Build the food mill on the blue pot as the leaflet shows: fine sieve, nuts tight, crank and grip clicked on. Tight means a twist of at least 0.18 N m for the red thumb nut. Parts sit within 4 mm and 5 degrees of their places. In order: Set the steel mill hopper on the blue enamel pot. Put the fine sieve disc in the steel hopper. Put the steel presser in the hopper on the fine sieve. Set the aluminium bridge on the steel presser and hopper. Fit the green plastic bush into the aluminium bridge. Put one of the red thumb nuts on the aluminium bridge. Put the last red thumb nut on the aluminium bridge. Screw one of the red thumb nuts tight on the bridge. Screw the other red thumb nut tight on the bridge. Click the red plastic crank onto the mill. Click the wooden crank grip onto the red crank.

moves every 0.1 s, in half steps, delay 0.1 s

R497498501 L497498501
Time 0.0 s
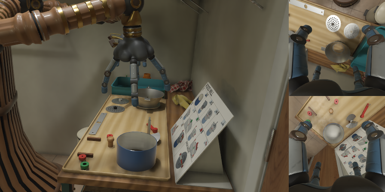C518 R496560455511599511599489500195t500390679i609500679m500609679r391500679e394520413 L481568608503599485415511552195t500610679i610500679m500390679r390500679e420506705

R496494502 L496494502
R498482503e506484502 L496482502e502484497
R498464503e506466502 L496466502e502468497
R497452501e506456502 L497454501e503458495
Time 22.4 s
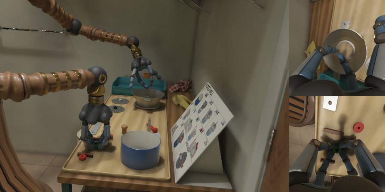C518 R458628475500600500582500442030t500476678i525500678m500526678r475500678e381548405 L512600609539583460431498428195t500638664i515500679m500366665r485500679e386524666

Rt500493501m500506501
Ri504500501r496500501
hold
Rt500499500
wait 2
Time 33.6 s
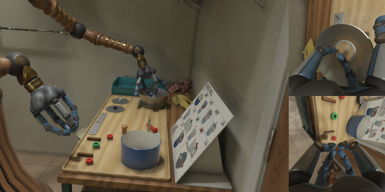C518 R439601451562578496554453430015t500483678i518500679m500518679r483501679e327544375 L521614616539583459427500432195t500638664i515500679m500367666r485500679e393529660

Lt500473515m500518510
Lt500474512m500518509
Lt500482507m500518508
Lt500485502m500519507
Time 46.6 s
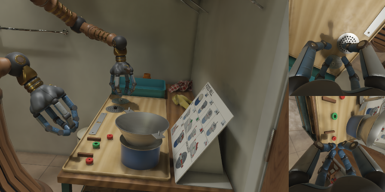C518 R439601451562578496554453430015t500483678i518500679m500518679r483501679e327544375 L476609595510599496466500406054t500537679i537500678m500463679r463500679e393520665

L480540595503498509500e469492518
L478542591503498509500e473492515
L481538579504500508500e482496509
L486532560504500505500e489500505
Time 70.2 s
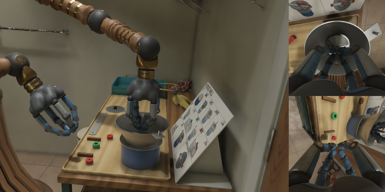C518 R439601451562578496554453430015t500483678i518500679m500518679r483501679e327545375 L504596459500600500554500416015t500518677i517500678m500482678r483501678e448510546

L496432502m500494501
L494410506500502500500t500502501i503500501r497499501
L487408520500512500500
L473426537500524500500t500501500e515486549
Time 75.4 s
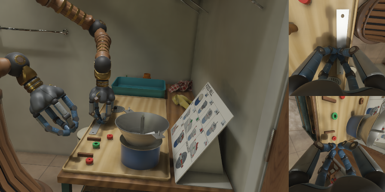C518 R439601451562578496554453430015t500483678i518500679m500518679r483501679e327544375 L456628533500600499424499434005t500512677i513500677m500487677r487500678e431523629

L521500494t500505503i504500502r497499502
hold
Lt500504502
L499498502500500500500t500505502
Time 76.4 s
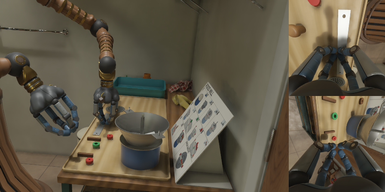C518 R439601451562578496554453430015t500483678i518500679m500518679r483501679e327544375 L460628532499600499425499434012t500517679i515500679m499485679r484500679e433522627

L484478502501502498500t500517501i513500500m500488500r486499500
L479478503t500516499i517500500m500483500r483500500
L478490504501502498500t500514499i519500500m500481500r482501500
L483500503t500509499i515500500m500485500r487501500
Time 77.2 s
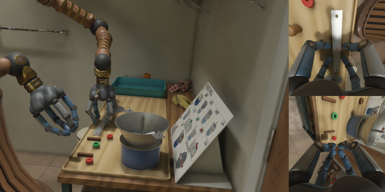C518 R439601451562578496554453430015t500483678i518500679m500518679r483501679e327544375 L456625533500600500424500435061t500541679i540500679m500460678r460500678e433520629

L497514501
L499526502499502502500
L499522502
L499508502500500500500
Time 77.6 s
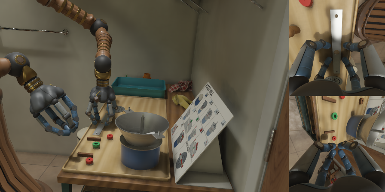C518 R439601451562578496554453430015t500483678i518500679m500518679r483501679e327544375 L456628533500600500423500436062t500541679i541500679m500459679r460500678e433521628

hold
L497500501
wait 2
Lt500495500i495500500m500504500r504500500
Lt500489500i490500500m500510500r510500500
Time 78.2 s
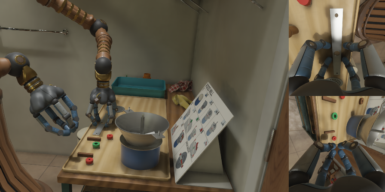C518 R439601451562578496554453430015t500483678i518500679m500518679r483501679e327544375 L456629533500600500423500436061t500541679i541500678m500460678r460500678e433522628

Lt500488500i489500500m500511500r511500500
Lt500489500i488500500m500511500r511500500
Lt500498500i495500500m500504500r504500500
L499502502t500502500i501501500m500498500r505500500
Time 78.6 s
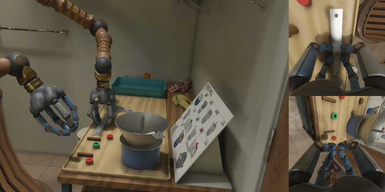C518 R439601451562578496554453430015t500483678i518500679m500518679r483501679e327544375 L456629533500600500423500436039t500529679i530499679m500470679r470501679e433522628

Lt500497499i496501498m500503499r503499499
Lt500493498i491501497m499508497r507499497
Li490501496r507499496
Lt500495498
hold
L499500502i492502497
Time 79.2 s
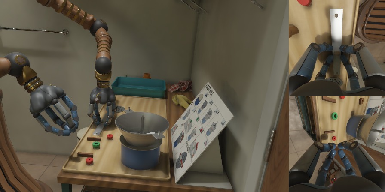C518 R439601451562578496554453430015t500483678i518500679m500518679r483501679e327544375 L456629533500600500423500436036t500526679i529498679m501471679r472502678e433522628

L500482500501498498500e499500502
L501456498501496498500
L501426491500490500500
L507406483500486500500
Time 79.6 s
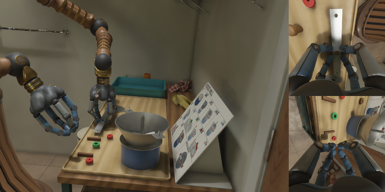C518 R439601451562578496554453430015t500483678i518500679m500518679r483501679e327544375 L456622532500600500425500434035t500526679i528497679m502472678r472503678e433521629

L513402470500486500500e526468486
L519406457500486500500e530476470
L525414445502486501500
L529422438502484501500
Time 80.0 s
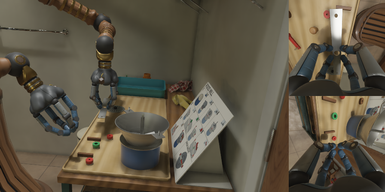C518 R439601451562578496554453430015t500483678i518500679m500518679r483501679e327544375 L460602525500600500433500426035t500526679i528497679m502472678r472503678e438514627

L532432430500484500500
L534438424500486500500
L536444421500486500500
L538450417498484499500e531486417
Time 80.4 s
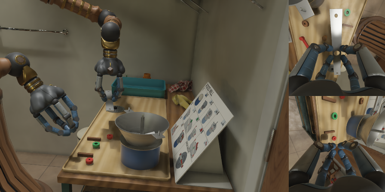C518 R439601451562578496554453430015t500483678i518500679m500518679r483501679e327544375 L467587509500600500442500419035t500526679i528497679m502472678r472503678e447508613

L541458414498484499500e527488412
L539464413500486500500e525482409
L542466412499486497500e521480404
L542472412499486497500
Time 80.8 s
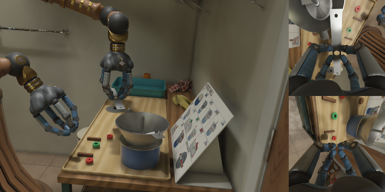C518 R439601451562578496554453430015t500483678i518500679m500518679r483501679e327544375 L477579489499600500451500413035t500526679i528497679m502472678r472503678e453504593

L543478411499486497500
L543482411498486499500
L541488410498484499500
L542494412498486496500
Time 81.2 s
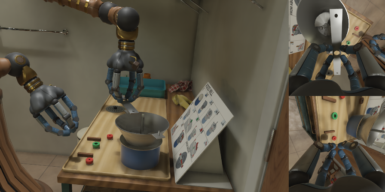C518 R439601451562578496554453430015t500483678i518500679m500518679r483501679e327544375 L486574469498600501462500408035t500526679i528497679m502472678r472503678e456499571

L538502425498488496500
L530510441498490496500
L518516466498494496500
L508514488498496496500
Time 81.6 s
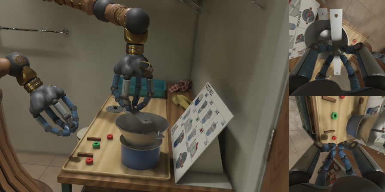C518 R439601451562578496554453430015t500483678i518500679m500518679r483501679e327544375 L494576453499600500470500405035t500526679i528497679m502472678r472503678e454496550

L502508501
hold
L499498504
hold
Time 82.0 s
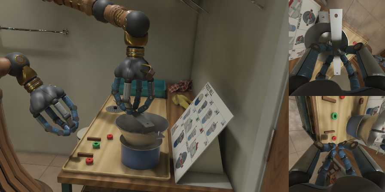C518 R439601451562578496554453430015t500483678i518500679m500518679r483501679e327544375 L494577452500600500471500404035t500526679i528497679m502472678r472503678e453497548

hold
hold
hold
L498496506
hold
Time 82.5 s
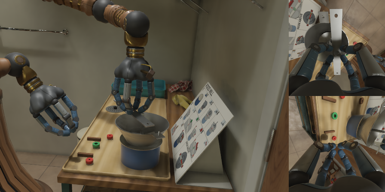C518 R439601451562578496554453430015t500483678i518500679m500518679r483501679e327544375 L495578452500600500471500404035t500526679i528497679m502472678r472503678e453497548

hold
hold
L511498509
L525498517
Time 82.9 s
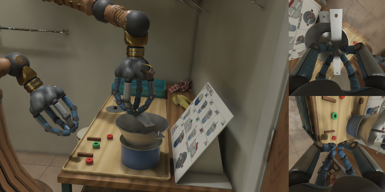C518 R439601451562578496554453430015t500483678i518500679m500518679r483501679e327544375 L495577452500600500471500404035t500526679i528497679m502472678r472503678e453497548

L535498523498502496500
L538502526
L527504521
L514506512498500499500
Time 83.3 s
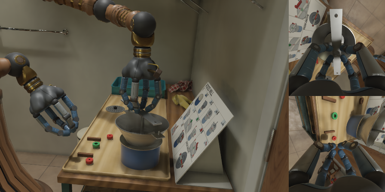C518 R439601451562578496554453430015t500483678i518500679m500518679r483501679e327544375 L502578456502600499470499405035t500526679i528497679m502472678r472503678e454497550

L506510506
L501514503
L499516502
L498516503
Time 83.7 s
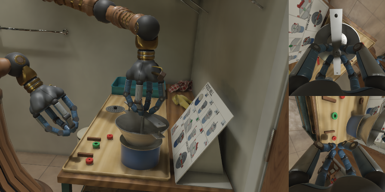C518 R439601451562578496554453430015t500483678i518500679m500518679r483501679e327544375 L504581457502600498470499405035t500526679i528497679m502472678r472503678e453498550

L498512503
L498510503
L496508502
L496508502
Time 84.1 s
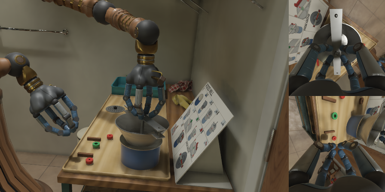C518 R439601451562578496554453430015t500483678i518500679m500518679r483501679e327544375 L505584457502600498470499405035t500526679i528497679m502472678r472503678e453499550

L496510502
L498512503
L498510503
L498508503
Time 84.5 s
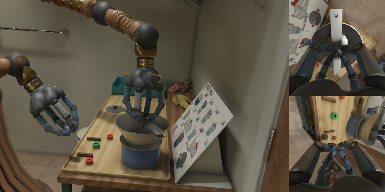C518 R439601451562578496554453430015t500483678i518500679m500518679r483501679e327544375 L504587457502600498470499405035t500526679i528497679m502472678r472503678e452501549

L498504503
hold
hold
Rt500497501i503500500m500503500r497499500 Lr506497498
Rt500491501i509500500m500509500r491499500 Lt500500499i498503498m498502499r501497499
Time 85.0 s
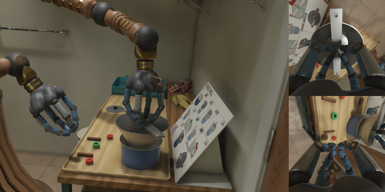C518 R439601451562578496554453430016t500483678i518500679m500518679r482501679e327544375 L504589457502600498470499405035t500526679i528497679m502472678r472503678e452501549

Rt500486500i514500500m500514500r486500500 Lt500508500i506503499m498494500r493497500
Rt500483500i517500500m500517500r482500500 Lt500514500i512503500m498488500r488497500
Rt500486500i515500500m500515500r485500500 L499496502t500513501i513502501m498487501r487498501
L499494502i508500501r492500501
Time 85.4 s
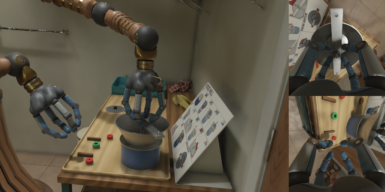C518 R439601451562578496554453430047t500466679i532500678m500532679r467500678e327544375 L504588457502600498470499405052t500536679i535500678m500465678r465500678e452501549

L498482503m500497500e499502494
R499500504 L496466507
R508504513500500507500 L492446519499500494500
R516508523500500514500 L487436537497502491500
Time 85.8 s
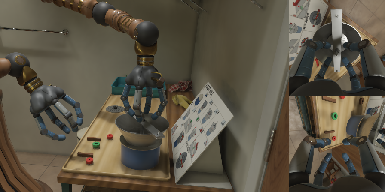C518 R439601451562579496554454430059t500460679i539500678m500540679r461500678e327545375 L504583458503600498470499405062t500541679i540500679m500460679r459500679e453501550

R525514534501500520500 L481458569494504487500
R530518542502500526500 L473486590492504483500
R532520543501500527500 L469506597492502483500
R531520540501500527500e586514543 L467516596494502484500
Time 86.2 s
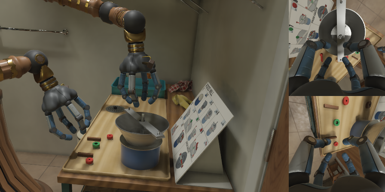C518 R445605458548588497562464430059t500460679i539500678m500540679r461500678e340549381 L500576473515599493468499405062t500541679i540500679m500460678r459500679e456499573

R529522539501500527500e585510545 L467524593494504484500e477534614
R530524537501500527500e581508547 L467526593494504484500
R530528537502500526500e578506549 L469530593495504482500
R529530536502500526500e575500550 L470534591495504482500
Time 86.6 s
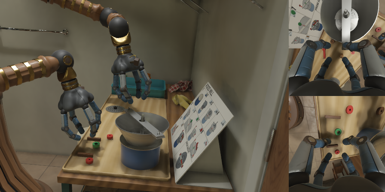C518 R451611467528596498567479429059t500460679i539500678m500540679r461500678e358551391 L494581493529595488465498406062t500541679i540500679m500460678r459500679e452505600

R527532535501500527500 L472538589495502482500
R525532531502500526500 L472542585495502482500
R518532524503500521500 L476542568496502485500
R512528515502500516500 L481538550496502488500
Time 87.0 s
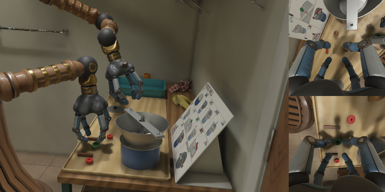C518 R457619474508600499570494429059t500460679i539500678m500540679r461500678e373551402 L489590512541590483463499407062t500541679i540500679m500460678r459500679e441512623

R506522506501500510500 L487530527498502492500
R502512501501500506500 L492520512499502494500
R499504497501500503500 L496508502
hold
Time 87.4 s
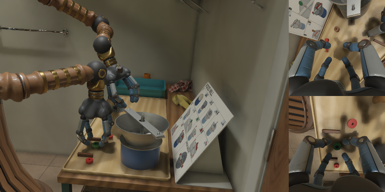C518 R458623476500600500570500429059t500460679i539500678m500540679r461500678e379551407 L487596517546587481462500408062t500541679i540500679m500460678r459500679e434516631

hold
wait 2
R497500501
R498498503 L498500496
hold
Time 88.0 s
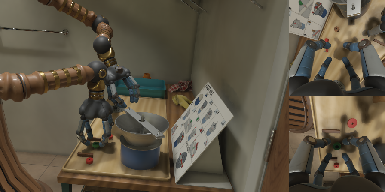C518 R458623476500600500570500429059t500460679i539500678m500540679r461500678e379551407 L487596517546587481462500408062t500541679i540500679m500460678r459500679e434516631

hold
hold
R498514499t500506500i495500500m500495500r505500500 Lt500498500i498500500m500501500r502500500
R497528498t500512500i490500500m500489500r510500500e499504504 Lt500494498i493500498m500506498r507500498
